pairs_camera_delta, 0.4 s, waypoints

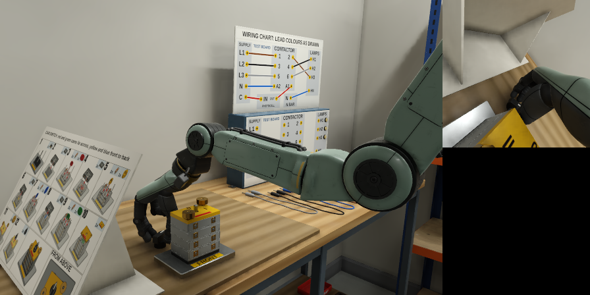R -145 200 831, 2 96 26, -92 -8 38, 27, tips 19 33 149, 31 79 150, 8 79 150, -13 48 80. Base. Camera 399, 2 -98 -19

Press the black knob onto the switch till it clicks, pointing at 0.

position x=+0 y=+0 z=+0 grip=-19 thumb thumb_x=+0 thumb_y=+11 thumb_z=-1 index index_x=+0 index_y=-11 index_z=-1 middle middle_x=+0 middle_y=-8 middle_z=-1 ring ring_x=+0 ring_y=+0 ring_z=+0 | base forward=+0 left=+0 turn_left=+0.0
